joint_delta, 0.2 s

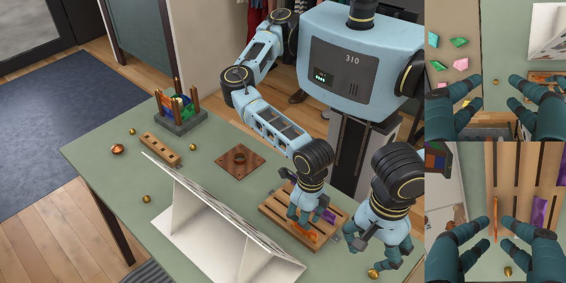R joints 81 -9 -91 73 -99 88 83, 406 133 96, 0 0 -100, -100 1 0, 14, tips 18 -15 131, 19 15 131, -19 15 131, -19 -16 131. L joints 99 64 -85 98 -84 103 -55, 476 324 251, 0 0 -100, 0 -100 0, 34, tips 19 25 131, 19 -25 131, -19 -25 131, -19 25 131. Torso joints 728. Base. Camera 903 434 895, -45 -59 -67, -74 67 -10

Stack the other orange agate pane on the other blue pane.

R497501498500498497500501i500500500m500500500r500500500 Lt500500500i500500500m500500500r500501500 B500500500
